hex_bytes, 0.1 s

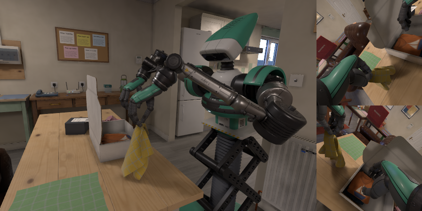R -111 176 796, 2 100 -3, -79 0 -61, 42, tips 15 18 124, 21 75 125, 4 75 125, -13 75 122, -27 77 109. L -50 180 576, 0 100 4, 100 0 2, 0, tips 15 -47 121, 16 -60 126, 3 -56 125, -12 -51 121, -28 -54 109. Base. Camera 1205, 1 21 98, 100 -3 0

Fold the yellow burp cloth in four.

81F82F83D8058118308EB8008008008008008008008008008008008008008008007B982387E8008147C1FFF800800800800800800800800800800800800800800800800800800
